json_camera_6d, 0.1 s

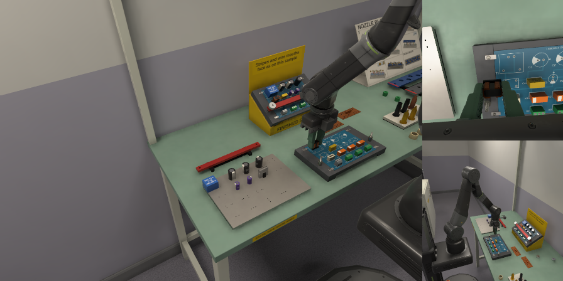R 352 7 962, 7 79 61, 88 -34 33, 26. Base. Camera 693, -8 -79 -61
{"arm": {"position": [0.352, 0.007, 0.962], "rotation": [-0.466, -0.513, 0.721, 0.882, -0.337, 0.330], "gripper": 0.026}, "base": [0.000, 0.000, 0.000]}

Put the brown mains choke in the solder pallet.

{"arm": {"position": [0.387, 0.019, 0.970], "rotation": [-0.466, -0.512, 0.721, 0.881, -0.343, 0.326], "gripper": 0.000}, "base": [0.000, 0.000, 0.000]}
